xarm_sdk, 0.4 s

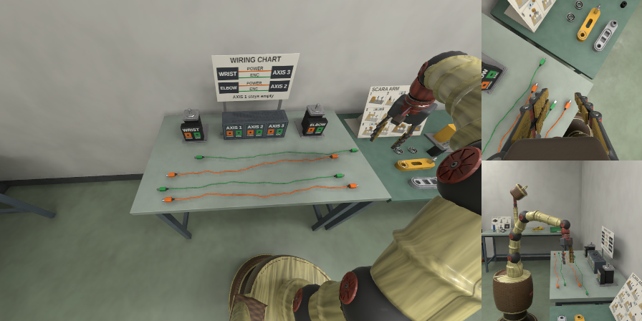R 632 -226 245, 13 -19 -97, -60 -80 8, 58. Camera 48 209 703, 58 16 -80, 26 -96 0
arm.set_servo_cartesian([632.1, -226.2, 245.3, 175.5, -12.5, -35.9])
arm.set_gripper_position(374)

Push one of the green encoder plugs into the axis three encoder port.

arm.set_servo_cartesian([676.3, -242.8, 188.5, 176.6, -19.6, -53.2])
arm.set_gripper_position(262)
